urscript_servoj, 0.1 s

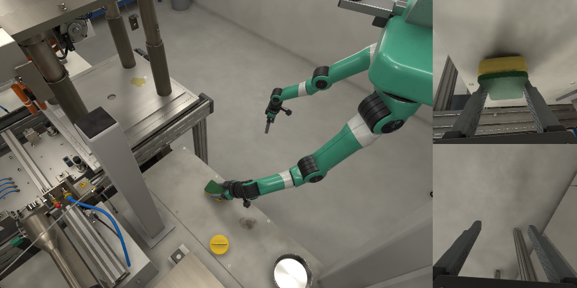R joints -9 35 20 0 -55 9, 371 -143 758, 0 0 -100, 0 100 0, 80. L joints 38 18 55 37 -47 -62, 427 398 831, 65 -5 -75, 8 100 0, 56. Torso joints 397. Base. Camera 164 881 1946, 28 -52 -81, -88 -48 0
servoj([-0.1493, 0.6129, 0.3439, -0.0001, -0.9568, 0.1492]) # right
rq_move(0) # right
servoj([0.6659, 0.3110, 0.9653, 0.6509, -0.8201, -1.0879]) # left
rq_move(78) # left
set_torso([0.397])
set_base([0.000, 0.000, 0.0000])

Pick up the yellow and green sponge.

servoj([-0.1492, 0.6118, 0.3459, 0.0000, -0.9577, 0.1492]) # right
servoj([0.6582, 0.1559, 1.2997, 0.5588, -0.8431, -0.8412]) # left
rq_move(85) # left
